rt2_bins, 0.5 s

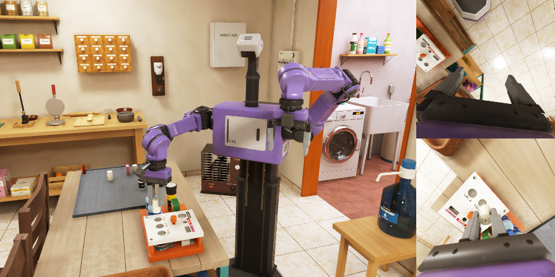R 639 -138 1014, 7 0 -100, 18 -98 1, 26. L 520 274 1231, 0 0 -100, 0 100 0, 94. Base. Camera 1445 456 1534, -86 -42 -29, -44 90 0

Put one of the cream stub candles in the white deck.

0 143 149 96 128 123 127 207 128 128 128 128 128 128 0 128 128 128
